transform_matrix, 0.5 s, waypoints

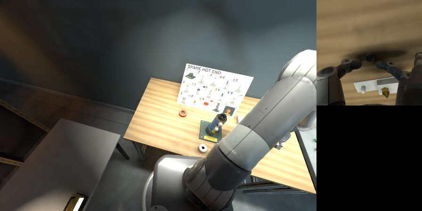R 335 -452 832, 0 0 -100, 45 90 0, 35, tips 0 -31 158, 30 123 158, 0 28 160, -30 124 158. Base. Head 4 55. Camera 12 162 1606, 58 4 -82, 7 -100 0
matrix: -0.895 0.446 0.003 0.335 0.446 0.895 -0.001 -0.452 -0.003 0.000 -1.000 0.832; gripper: 0.035; thumb: 0.000 -0.031 0.158; index: 0.030 0.123 0.158; middle: 0.000 0.028 0.160; ring: -0.030 0.124 0.158
base: 0.000 0.000 0.000
head: 0.073 0.955

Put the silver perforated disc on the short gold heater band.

matrix: -0.891 0.453 0.003 0.334 0.453 0.891 -0.001 -0.451 -0.003 0.000 -1.000 0.810; index: 0.030 0.124 0.157; ring: -0.030 0.125 0.156
